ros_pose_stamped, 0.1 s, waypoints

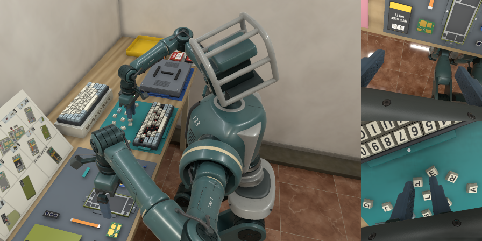R 449 -188 51, -1 0 -100, 11 99 0, 24. L 289 344 205, 0 0 -100, 0 -100 0, 110. Base. Camera 35 795 887, 14 -76 -64, -97 -22 4
right_pose: {position: {x: 0.4493, y: -0.1877, z: 0.0506}, orientation: {x: -0.054, y: -0.999, z: 0.000, w: 0.004}}
right_gripper: {position: 0.0240}
left_pose: {position: {x: 0.2889, y: 0.3442, z: 0.2049}, orientation: {x: 1.000, y: 0.000, z: 0.001, w: 0.000}}
left_gripper: {position: 0.1100}
base: {forward: 0.0000, left: 0.0000, turn_left: 0.000}

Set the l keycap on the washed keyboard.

right_pose: {position: {x: 0.4944, y: -0.1917, z: 0.0347}, orientation: {x: -0.067, y: -0.998, z: -0.001, w: -0.001}}
left_pose: {position: {x: 0.2889, y: 0.3441, z: 0.2047}, orientation: {x: 1.000, y: 0.000, z: 0.001, w: 0.001}}
base: {forward: -0.0004, left: 0.0002, turn_left: -0.001}
